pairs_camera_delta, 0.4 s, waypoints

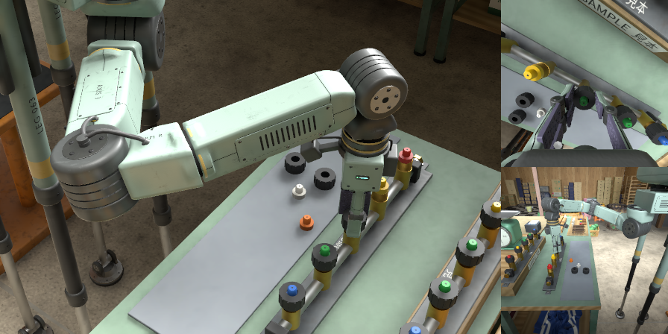R 155 73 1114, 0 72 69, -11 69 -72, 33. Camera 916, 0 -72 -69

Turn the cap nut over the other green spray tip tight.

position x=+0 y=+1 z=+1 rotation rx=+0.1 ry=+14.8 rz=+14.1 grip=-8
